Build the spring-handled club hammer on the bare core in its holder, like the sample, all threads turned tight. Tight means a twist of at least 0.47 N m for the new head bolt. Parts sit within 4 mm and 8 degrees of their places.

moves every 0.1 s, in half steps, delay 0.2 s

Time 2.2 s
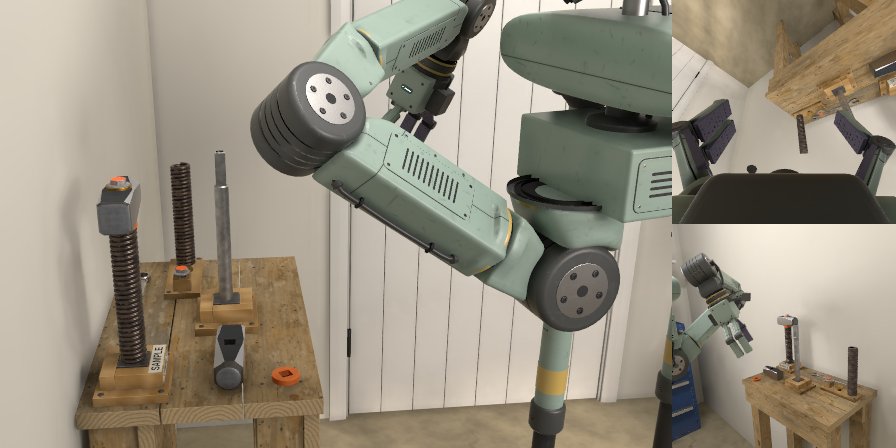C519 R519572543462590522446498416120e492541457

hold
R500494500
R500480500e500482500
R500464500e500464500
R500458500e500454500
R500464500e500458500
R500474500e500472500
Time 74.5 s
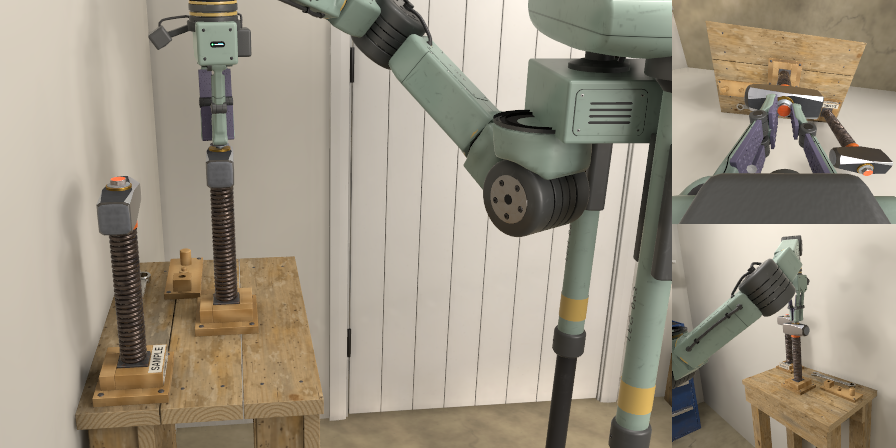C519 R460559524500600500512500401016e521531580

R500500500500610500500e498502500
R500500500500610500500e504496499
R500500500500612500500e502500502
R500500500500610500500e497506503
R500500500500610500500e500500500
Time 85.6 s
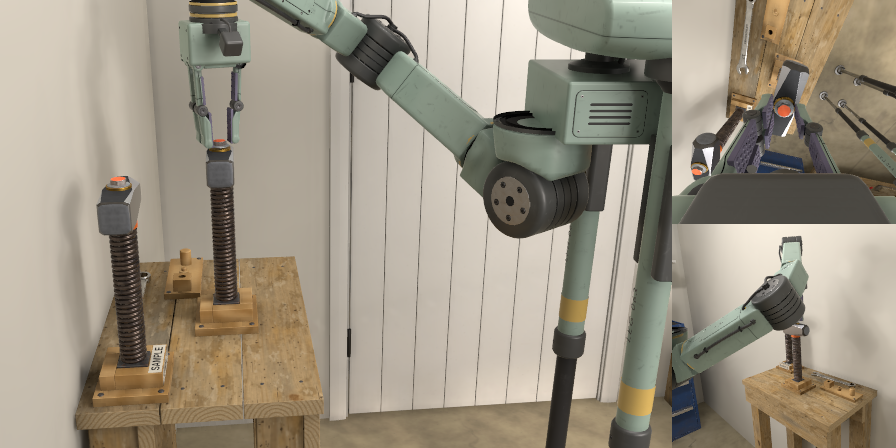C519 R460559524500600500586500550028e515540581

R500500500500390500500e500500500
R500500500500406500500e500500500
R500500500500428500500e500500500
R500500500500460500500
hold
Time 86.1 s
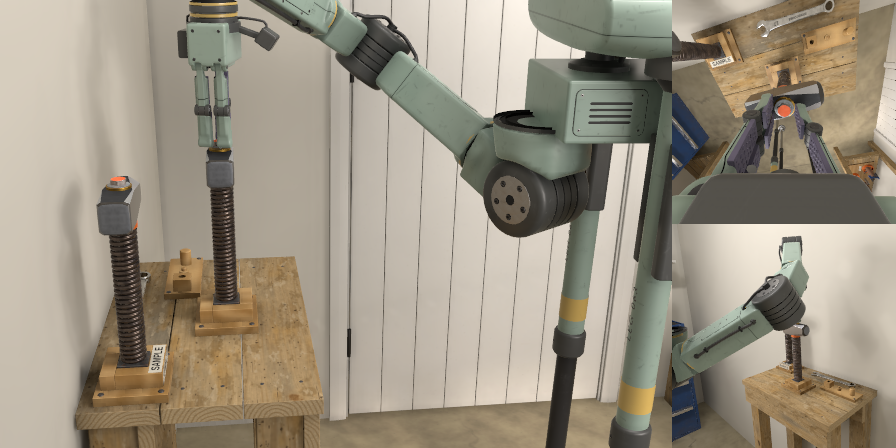C519 R460559524500600500506500600028e515540582

hold
R500500500500500500473
hold
hold
hold
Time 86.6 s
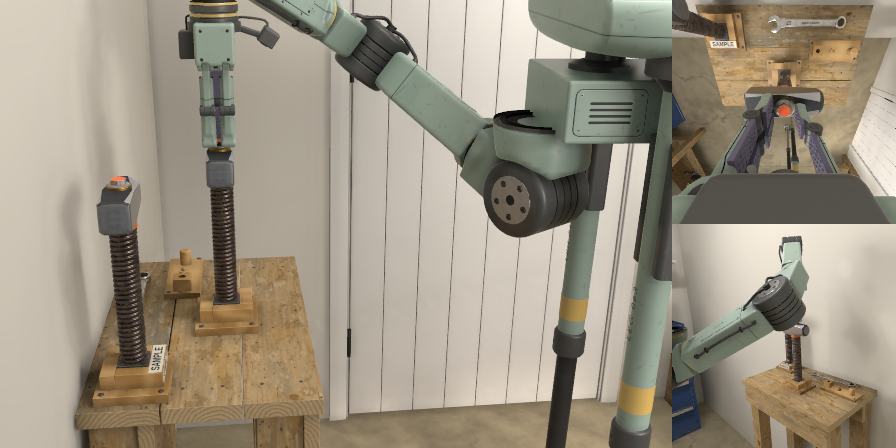C519 R460559524500600500488500599027e515540582

hold
hold
hold
hold
R500500500500544500500
R500500500500590500500e528464498
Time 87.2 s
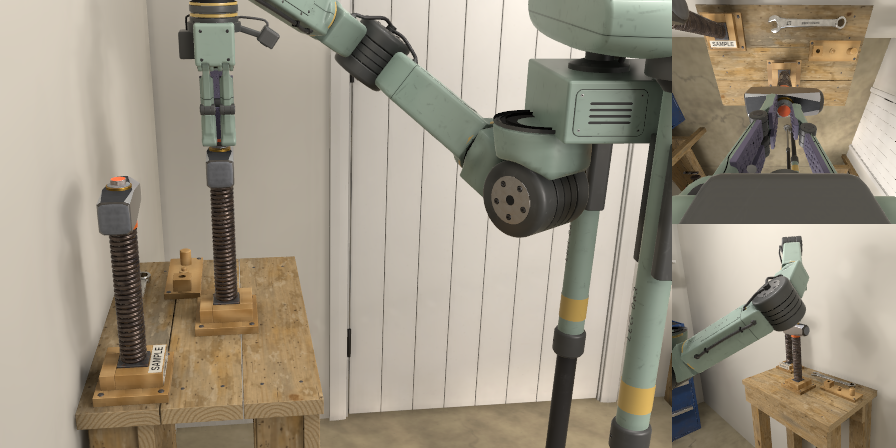C519 R460559524500600500488500599016e515540582

R500500500500610500500
R500500500500610500500
R500500500500612500500e514480497
R500500500500610500500e502496500
R500500500500612500500e502496500
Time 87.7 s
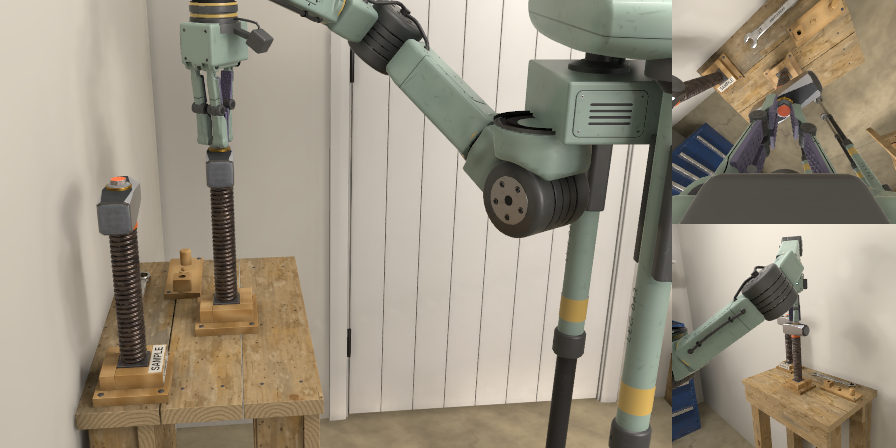C519 R460559524500600500556500583016e521532581

R500500500500612500500e500498500
R500500500500612500500e496506501
R500500500500612500500e500500498
R500500500500612500500e498502500
R500500500500612500500e502496500
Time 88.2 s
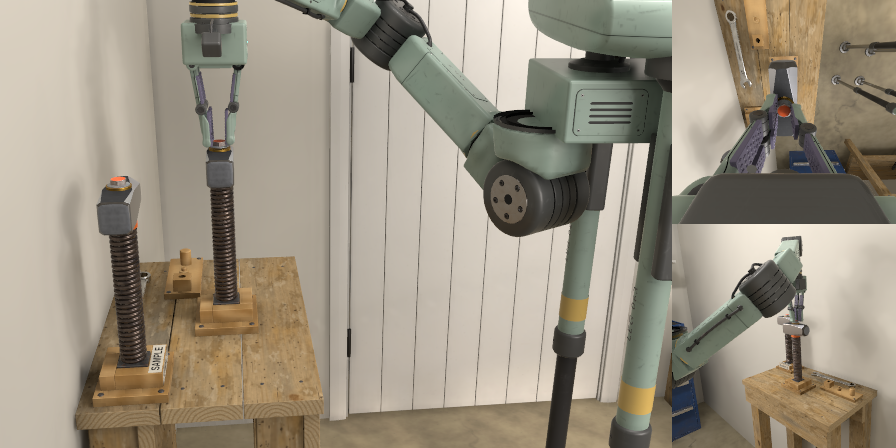C519 R460559524500600500600500498016e521532581

R500500500500610500500e502496500
R500500500500612500500e500500500
R500500500500612500500e498502500
R500500500500612500500e498502500
R500500500500610500500e498502500
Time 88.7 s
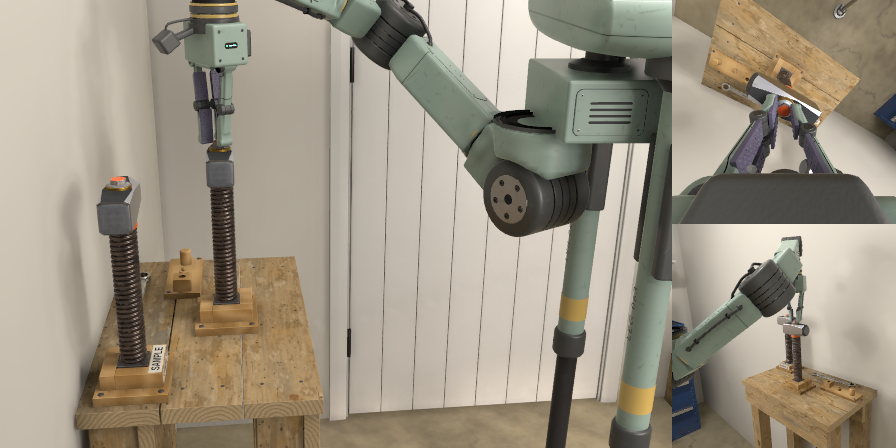C519 R460559524500600500551500414016e521532581

R500500500500612500500e503496497
R500500500500612500500e502500500
R500500500500612500500e502496500
R500500500500612500500e500498500
R500500500500610500500e496506501
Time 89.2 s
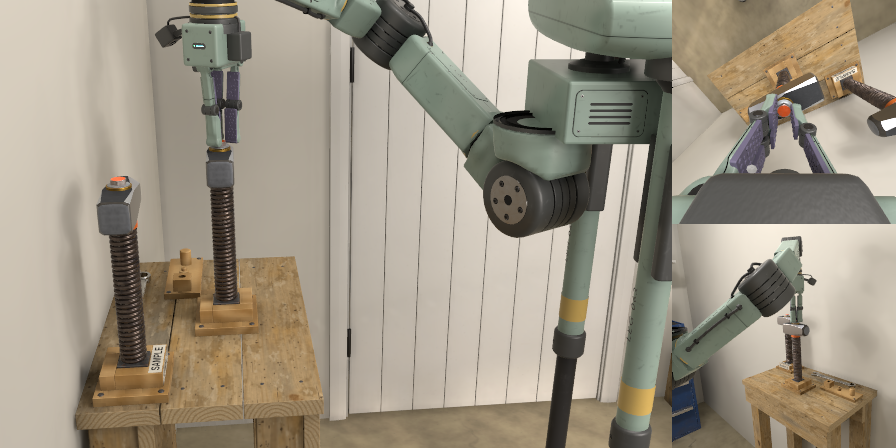C519 R460559524500600500455500411016e521532581

R500500500500610500500e500502500
R500500500500610500500e502498500
R500500500500610500500
R500500500500604500500e517476494
R500500500500566500500
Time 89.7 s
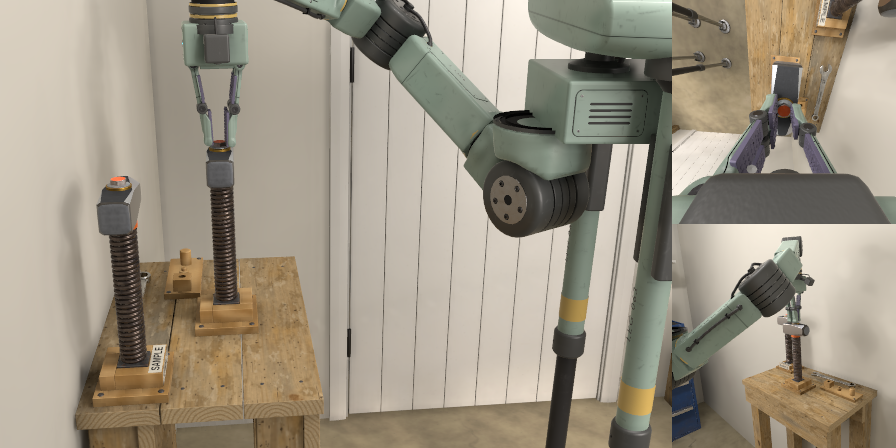C519 R460559524500600500400500490016e522531581

hold
hold
R500500500500500500500
hold
R500500500500500500511
hold
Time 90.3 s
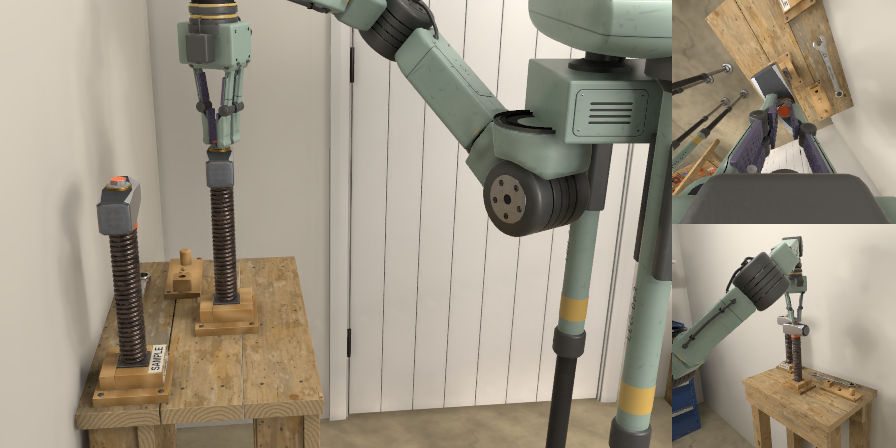C519 R460559524500600500408500539016e524528580

hold
hold
R500500500500492500500
R500500500500454500500
R500500500500412500500e471540508
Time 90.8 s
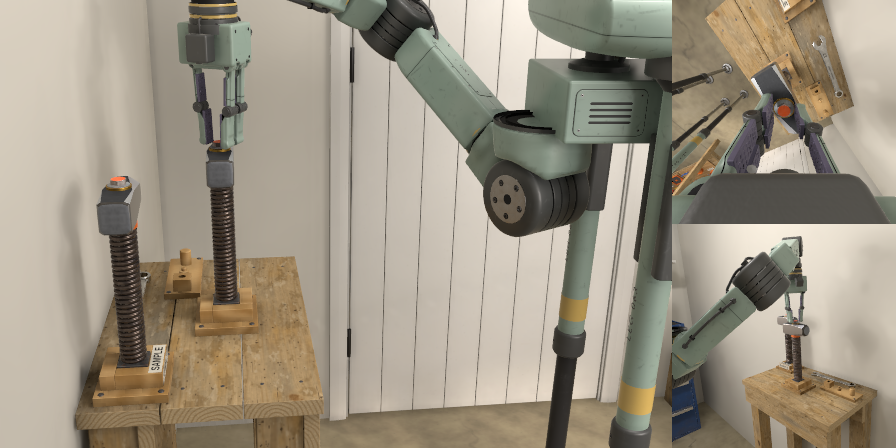C519 R460559524500600500408500539028e524528580

R500500500500388500500
R500500500500384500500
R500500500500386500500
R500502500500384500500e480526502
R500502500500386500500e492510500
